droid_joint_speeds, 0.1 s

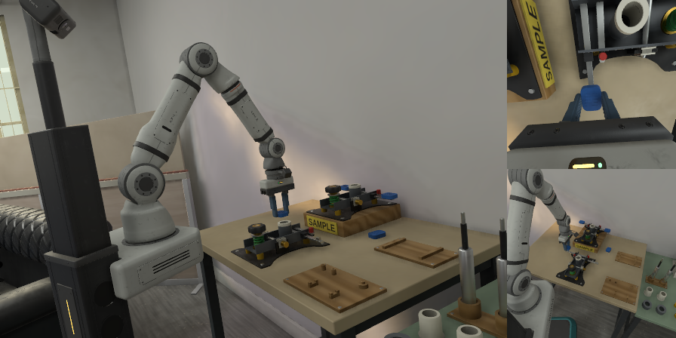R joints 22 30 120 -1 30 -88, 474 -173 77, -1 -1 -100, -92 39 0, 35. Torso joints 544. Base. Camera -601 -961 417, 77 63 -13, 61 -78 -14

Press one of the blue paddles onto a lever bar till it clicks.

[-0.01, 0.06, 0.00, 0.00, -0.06, 0.01, 1.00, 0.000, 0.000, 0.000, 0.00]
